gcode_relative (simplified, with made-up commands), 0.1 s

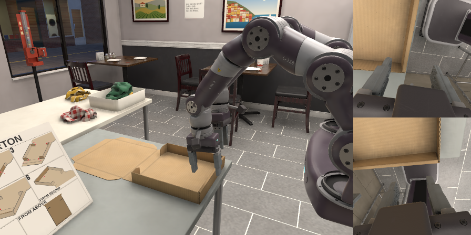R 435 -68 907, -18 17 -97, 2 -98 -18, 52. L 432 94 888, -15 -1 -99, -99 -3 15, 73. Base. Camera 172 768 1344, 45 -82 -36, -88 -48 -1

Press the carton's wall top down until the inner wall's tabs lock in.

T1 G91 G1 X-2.8 Y-15.8 Z9.1 A0.1 B-1.8 C-0.5 S92.2
T2 G91 G1 X-6.2 Y8.2 Z13.2 A0.2 B-2.1 C0.0 S94.0
